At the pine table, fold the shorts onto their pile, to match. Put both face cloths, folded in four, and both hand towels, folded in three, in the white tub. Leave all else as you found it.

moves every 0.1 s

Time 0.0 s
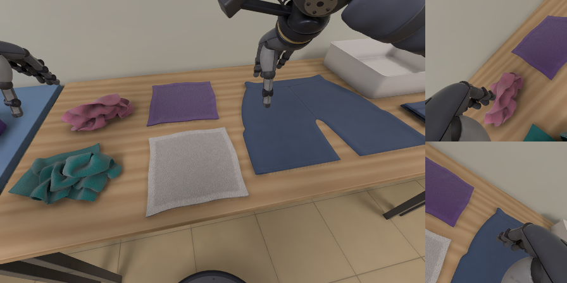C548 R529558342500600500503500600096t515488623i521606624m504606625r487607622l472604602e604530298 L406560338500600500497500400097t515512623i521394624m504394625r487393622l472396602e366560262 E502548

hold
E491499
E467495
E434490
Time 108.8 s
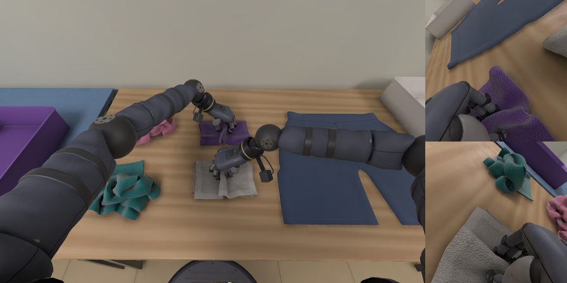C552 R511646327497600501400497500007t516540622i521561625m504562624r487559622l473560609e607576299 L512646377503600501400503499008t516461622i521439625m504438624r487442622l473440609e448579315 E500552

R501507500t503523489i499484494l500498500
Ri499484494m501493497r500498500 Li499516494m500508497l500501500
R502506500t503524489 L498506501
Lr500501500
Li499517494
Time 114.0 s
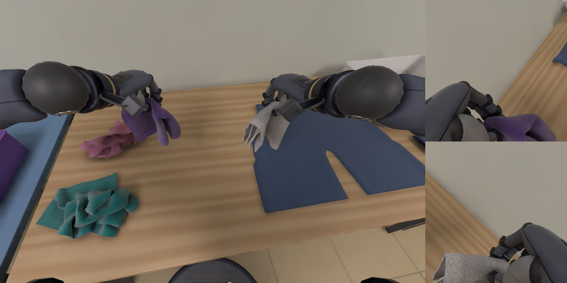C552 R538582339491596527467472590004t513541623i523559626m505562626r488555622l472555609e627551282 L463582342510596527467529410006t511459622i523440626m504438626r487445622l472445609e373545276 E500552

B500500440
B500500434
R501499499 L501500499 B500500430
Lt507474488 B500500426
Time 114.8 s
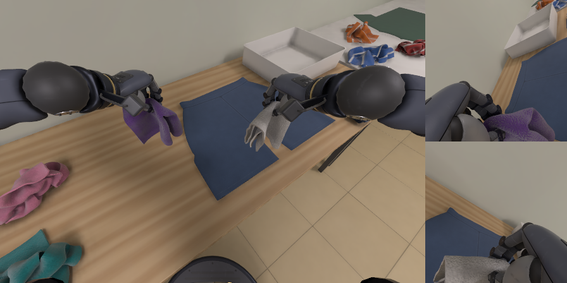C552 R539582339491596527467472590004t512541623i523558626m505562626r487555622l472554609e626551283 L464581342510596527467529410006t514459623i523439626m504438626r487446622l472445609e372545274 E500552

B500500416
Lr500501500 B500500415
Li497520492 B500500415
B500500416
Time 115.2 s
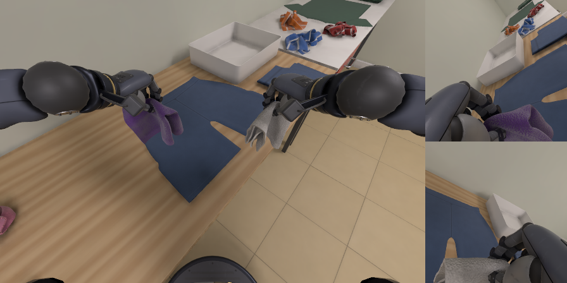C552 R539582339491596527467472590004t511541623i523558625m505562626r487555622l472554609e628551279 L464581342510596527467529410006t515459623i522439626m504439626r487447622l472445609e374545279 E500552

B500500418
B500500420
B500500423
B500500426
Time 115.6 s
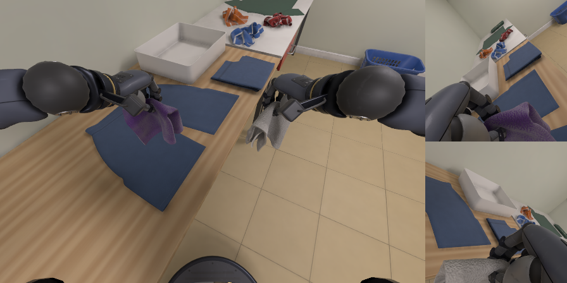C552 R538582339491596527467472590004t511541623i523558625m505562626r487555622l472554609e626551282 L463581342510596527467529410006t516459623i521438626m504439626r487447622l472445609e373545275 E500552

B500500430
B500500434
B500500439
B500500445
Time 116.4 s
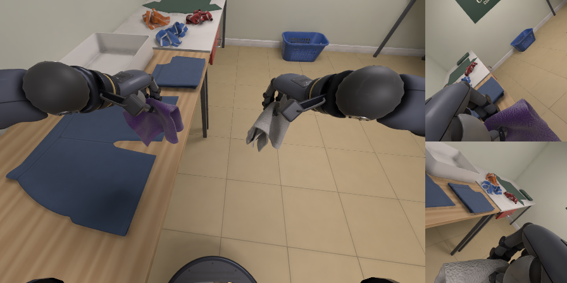C552 R538582339491596527467472590004t510541623i523557625m505562626r487556622l472554609e628551279 L463581342510596527467529410005t517459623i521438626m504440626r487447622l472445609e374545279 E500552

B500500477
B500500484
R498499500 L499500500 B500500490
L499500500
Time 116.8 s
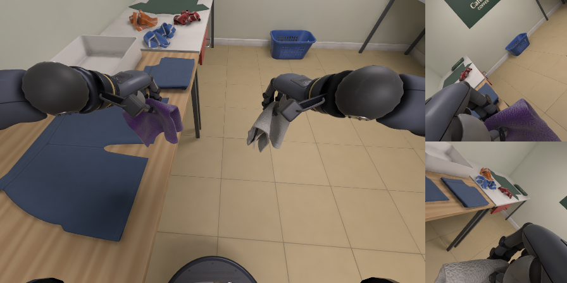C552 R538582339491596527467472590004t510541622i523557625m505562626r487556622l472554609e628551280 L463581342510596528467529410005t518459623i520438626m504440626r487447622l472445609e374545278 E500552

B504500500
R500500500 B509500501
B514500501
B519500500
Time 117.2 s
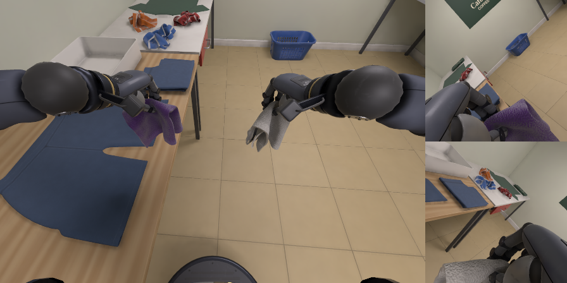C552 R538582339491596527467472590004t510541622i523557625m505562626r487556622l472554609e628551279 L463581342510596528467529410005t518459623i520438626m504440626r487447622l472445609e374545278 E500552

B524500500
B529500500
B533500500
B538500500
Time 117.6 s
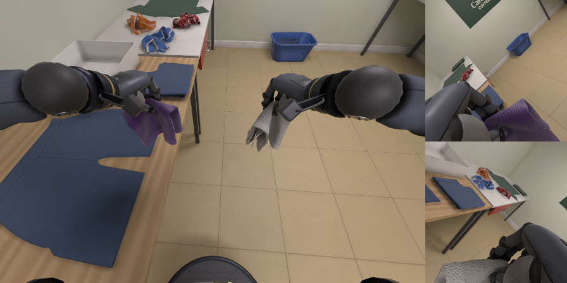C552 R538582339491596527467472590004t510541622i523557625m505562626r487556622l472554609e628551280 L463581342510596528467529410005t518459623i520438626m504440626r487447622l472445609e374545279 E500552

B543500500
B547500500
B550500500
B554500500
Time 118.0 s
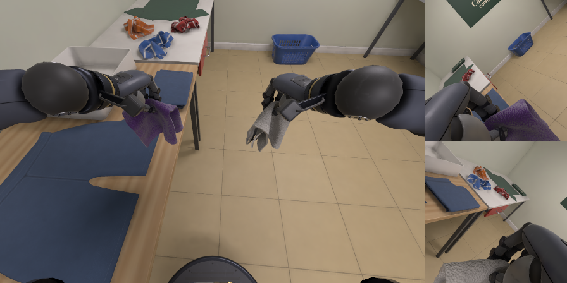C552 R538582339491596527467472590004t510541622i523557625m505562626r487556622l472554609e628551280 L463581342510596528467529410005t518459623i520438626m504440626r487447622l472445609e374545278 E500552

B558500500
B561500500
B563500500
B566500500
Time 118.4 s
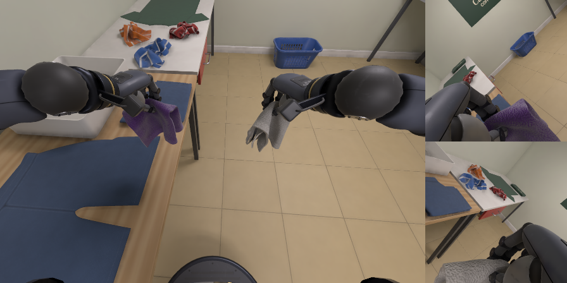C552 R538582339491596527467472590004t510541622i523557625m505562626r487556622l472554609e628551276 L463582342510596528467529410005t518459623i520438626m504440626r487447622l472445609e374545275 E500552

B569500500
B571500500
B572500500
B573500500
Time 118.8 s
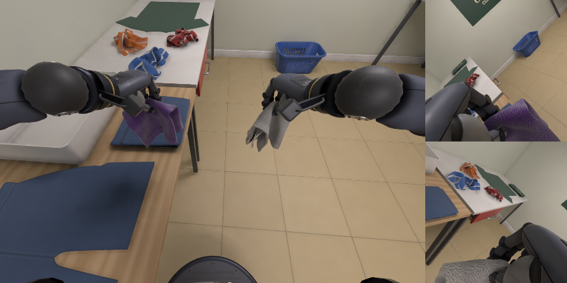C552 R538582339491596527467472590004t510541622i523557625m505562626r487556622l472554609e628551280 L463582342510596528467529410005t518459623i520438626m504440626r487447622l472445609e374545278 E500552

B574500500
B575500500
B575500500
B575500500
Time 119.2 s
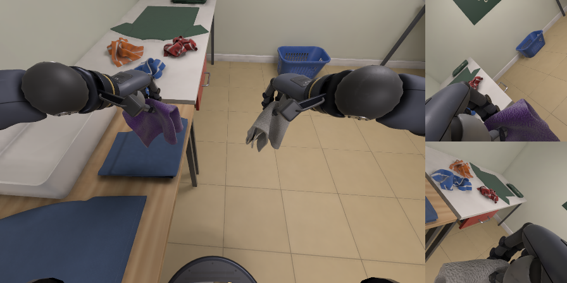C552 R538582339491596527467472590004t510541622i523557625m505562626r487556622l472554609e628551275 L463582342510596527467529410005t518459623i520438626m504440626r487447622l472445609e374545274 E500552

B574500500
B573500500
B572500500
B571500500
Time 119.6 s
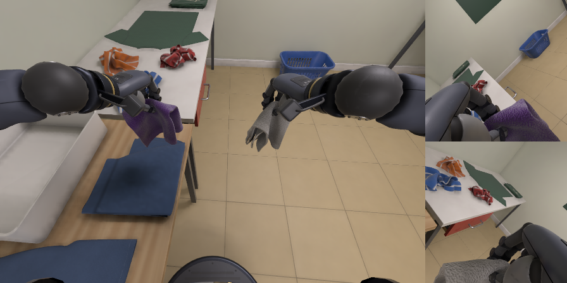C552 R538582339491596527467472590004t510541622i523557625m505562626r487556622l472554609e628551276 L463582342510596528467529410005t518459623i520438626m504440626r487447622l472445609e374545274 E500552

B569500500
B566500500
B564500500
B561500500
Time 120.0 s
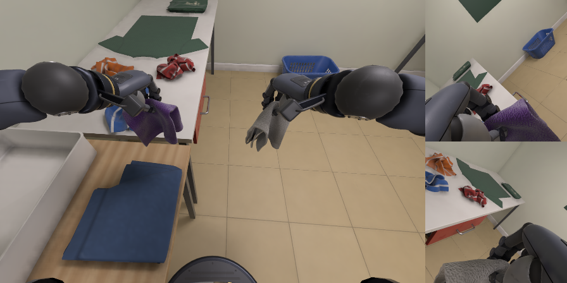C552 R538582339491596527467472590004t510541622i523557625m505562626r487556622l472554609e628551276 L463582342510596527467529410005t518459623i520438626m504440626r487447622l472445609e374545275 E500552

B558500500
B555500499
B551500499
B547500500
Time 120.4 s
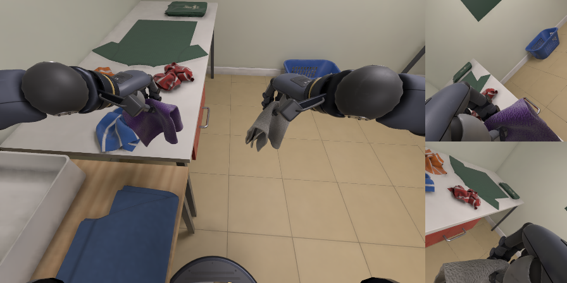C552 R538582339491596527467472590004t510541622i523557625m505562626r487556622l472554609e628551279 L463582342510596527467529410005t518459623i520438626m504440626r487447622l472445609e374545278 E500552

B542500500
B538500500
B534500500
B530500500
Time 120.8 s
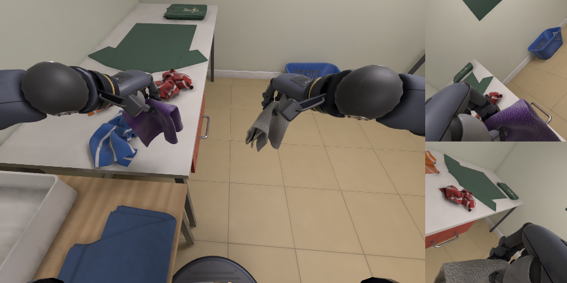C552 R538582339491596527467472590004t510541622i523557625m505562626r487556622l472554609e628551278 L463582342510596527467529410005t518459623i520438626m504440626r487447622l472445609e374545276 E500552

B524500500
B519500500
B514500500
B510500500
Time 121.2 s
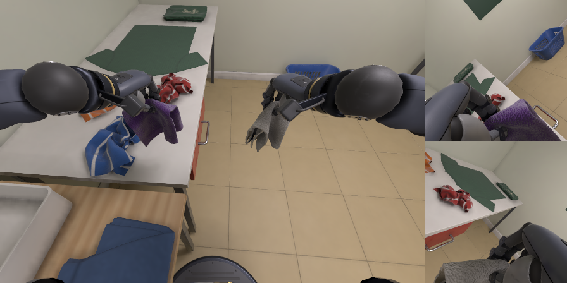C552 R538582339491596527467472590004t510541622i523557625m505562626r487556622l472554609e628551279 L463582342510596527467529410005t518459623i520438626m504440626r487447622l472445609e374545277 E500552

hold
B501500503
B500500509
B500500516
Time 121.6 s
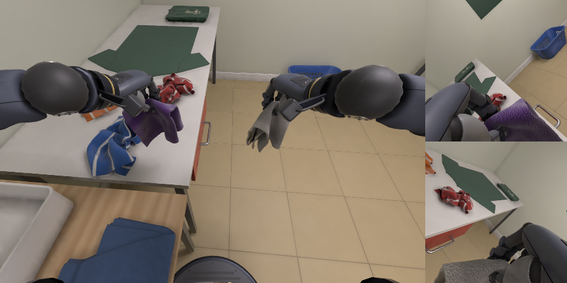C552 R538582339491596527467472590004t510541622i523557625m505562626r487556622l472554609e628551279 L463581342510596528467529410005t518459623i520438626m504440626r487447622l472445609e374545279 E500552

B500500523
L499500500 B500500530
R499500500 B500500538
L499499499 B500500544
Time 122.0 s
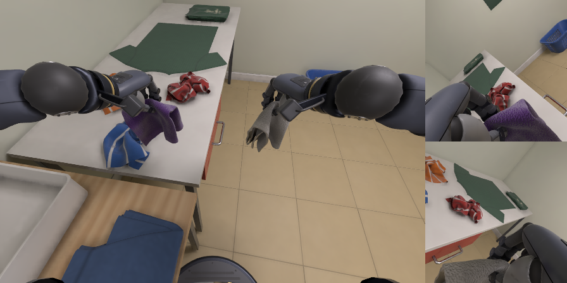C552 R538582339491596527467472590004t511541623i523557625m505562626r487556622l472554609e629551277 L463581342510596527467529410005t517459623i521438626m504440626r487447622l472445609e375545280 E500552

B500500549
R499500500 L499500500 B500500555
B500500560
L499500500 B500500565
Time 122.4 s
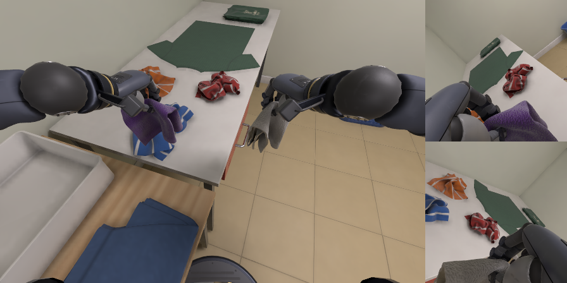C552 R538582339491596527467472590004t511541623i523558625m505562626r487555622l472554609e629551277 L463581342510596527467529410006t516459623i521438626m504440626r487447622l472445609e375545281 E500552

R499499500 L499500499500499500500 B500500569
B500500574
B500500577
B500500580
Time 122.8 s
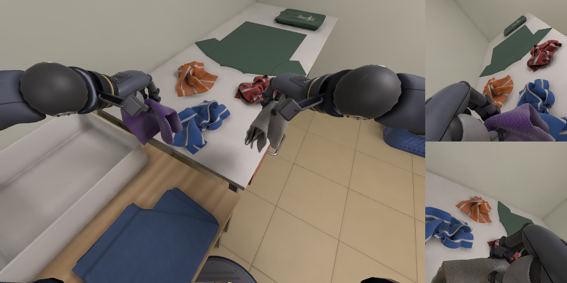C552 R538582339491596527467472590004t512541623i523558625m505562626r487555622l472554609e629551276 L463582342510596528468529410006t515459623i521438626m504439626r487447622l472445609e376545282 E500552

B500500582
R500500499501499500500 B500500583
B500500584
B500500585
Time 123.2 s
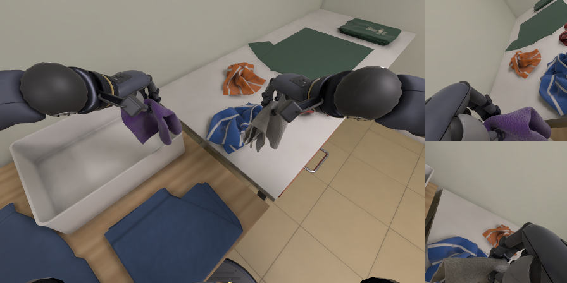C552 R538582339491596527466471590004t512541623i523558625m505562626r488554622l472554609e628551280 L463582342510596528468529410006t513459623i521439626m504439626r487446622l472445609e374545278 E500552

B500500585
R499499500 B500500584
Lm500511495 B500500582
B500500580
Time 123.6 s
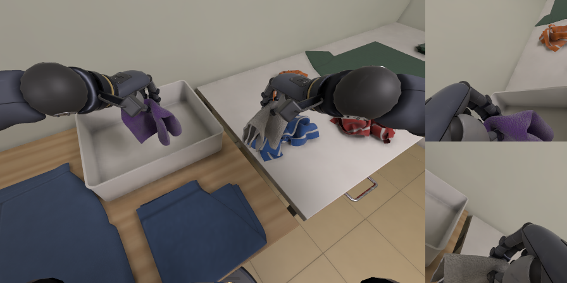C552 R537582339491596527466471590004t513541623i523558625m504562626r488554622l472554609e630551276 L463582342510596528468529410006t511459623i521439626m503438626r487446622l472445609e376545282 E500552

Lr500502499 B500500577
R501500499 B500500574
Lt508474487 B500500570
B500500566
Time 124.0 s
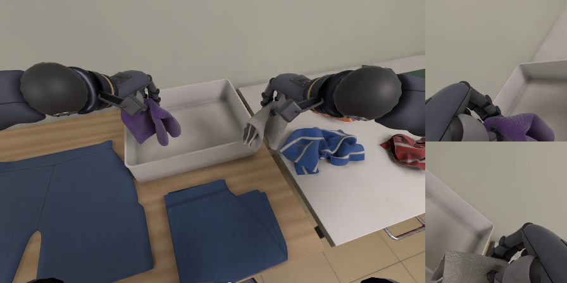C552 R538582339491596527466471590004t514541623i523558625m504562626r488554622l472554609e629551276 L463582342510596528468529410005t510459623i521440626m503438626r487446622l472445609e375545281 E500552

B500500561
B500500555
B500500549
B500500544
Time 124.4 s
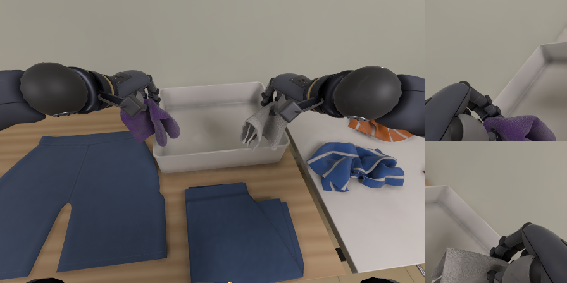C552 R538582339491596527466471590004t514541623i523558625m504562626r488554622l472554609e628551280 L463582342510596528468529410005t509459622i521441626m503438626r487446622l472445609e374545278 E500552

B500500538
L501499500 B500500530
R501499499 B500500523
B500500516
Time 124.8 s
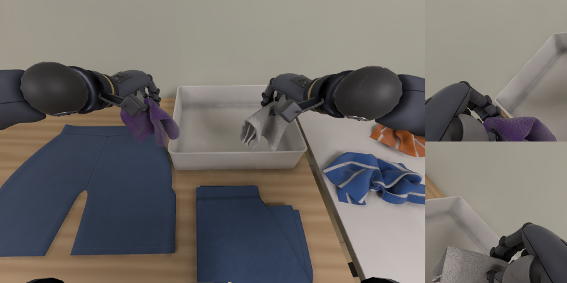C552 R538582339491596527466471590004t514541623i523558626m504562626r488553621l472554609e628551279 L463581342510596528468529410005t508459622i521441626m503438626r487445622l472445609e374545279 E500552

R502500500 L501500500 B500500510
L501500500
R501500500
hold
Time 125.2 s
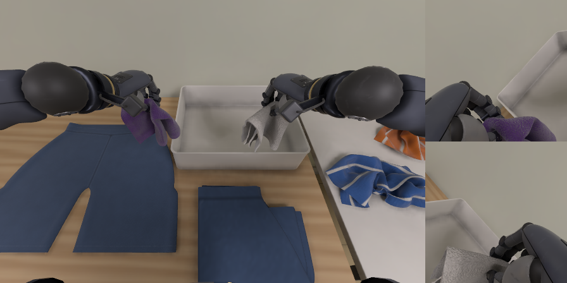C552 R538582339491596527466471590004t514541623i523558626m504562626r488553621l472554609e628551279 L463581342510596528468529410005t508459622i521441626m503438626r487445622l472445609e374545278 E500552

hold
hold
hold
hold
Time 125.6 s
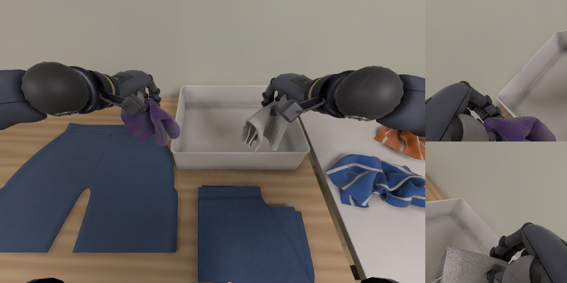C552 R538582339491596527466471590004t514541623i523558626m504562626r488553621l472554609e628551279 L463581342510596528468529410005t508459622i521441626m503438626r487445622l472445609e374545278 E500552

hold
hold
hold
hold
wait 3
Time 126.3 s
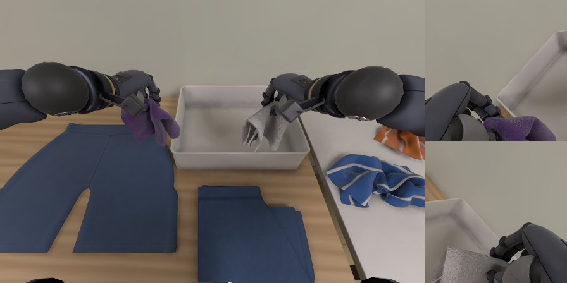C552 R538582339491596527466471590004t514541623i523558626m504562626r488553621l472554609e628551279 L463581342510596528468529410005t508459622i521441626m503438626r487445622l472445609e374545278 E500552

hold
hold
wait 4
R503500505499502500500 L511499503499498500500
R507500510498504499500 L523499508498496501500
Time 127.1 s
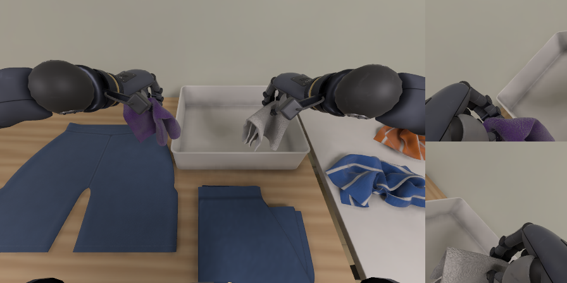C552 R539582341492596527468472591004t514541623i523558626m504562626r488553621l472554609e628551280 L466581343509596527469528409005t508459622i521441626m503438626r487445622l472445609e376545281 E500552

R511501516496506499500 L534500512496494502500
R513502519495507499500 L539500514496493502500
R513503518496508499500 L539499513496492501500e543487540
R511504515496508498500 L535498511496492501500m501512495
